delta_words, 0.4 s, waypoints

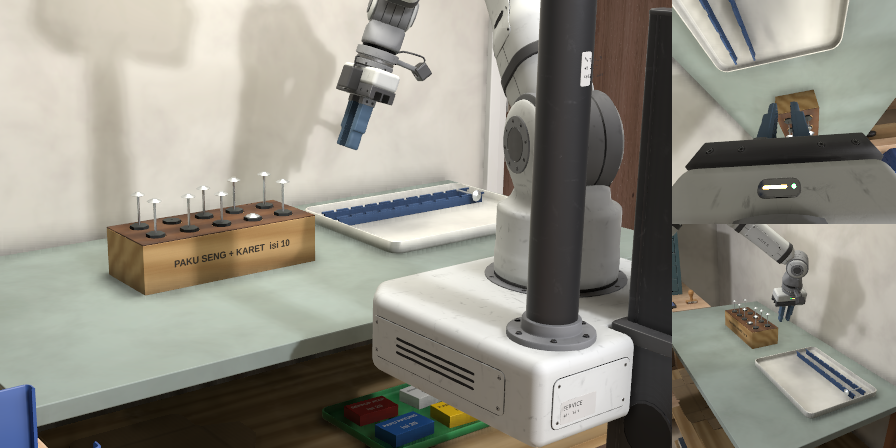R 21 340 1788, -31 93 -17, 47 0 -88, 18. Base. Camera 506, 0 26 97, 100 0 0

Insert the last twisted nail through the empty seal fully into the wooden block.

R right 61 down 13 away 68 tipnear 2 cw 24 tipleft 6 B500500500
